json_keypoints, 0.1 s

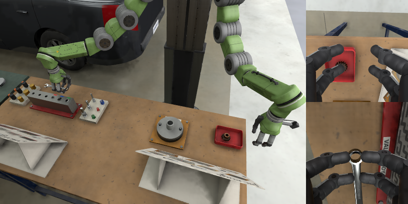R 417 -654 54, 1 -1 -100, 100 -3 1, 13, tips 18 -16 130, 18 13 130, -18 11 131, -18 -12 129. L 535 430 147, 0 0 -100, 100 -1 0, 40, tips 18 28 147, 18 -28 147, -18 -28 147, -18 28 147. Base. Camera 1052 140 885, -61 -21 -76, -28 96 -4
{"right": {"points": [416.7, -652.9, 173.6, 401.1, -653.9, 53.5, 433.8, -654.8, 53.7], "thumb": [17.7, -15.7, 130.4], "index": [18.4, 13.0, 129.5], "middle": [-18.4, 10.5, 130.5], "ring": [-18.4, -11.9, 129.4]}, "left": {"points": [534.9, 429.5, 266.8, 564.9, 429.3, 146.8, 504.8, 429.8, 146.8], "thumb": [18.4, 28.0, 147.1], "index": [18.4, -28.1, 146.5], "middle": [-18.4, -28.2, 146.8], "ring": [-18.4, 27.8, 146.8]}, "base": [0.0, 0.0, 0.000]}

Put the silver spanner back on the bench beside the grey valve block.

{"right": {"points": [417.6, -651.0, 140.9, 409.1, -653.1, 20.8, 429.1, -653.8, 21.1], "thumb": [18.3, 0.7, 118.6], "index": [19.4, -9.5, 112.8], "middle": [-17.9, -10.9, 113.9], "ring": [-18.4, 10.1, 116.4]}, "left": {"points": [535.0, 429.9, 266.5, 565.1, 429.7, 146.5, 504.9, 430.2, 146.5], "thumb": [18.4, 28.1, 147.1], "index": [18.4, -28.2, 146.5], "middle": [-18.4, -28.3, 146.7], "ring": [-18.4, 27.7, 146.6]}, "base": [0.1, 0.1, 0.001]}
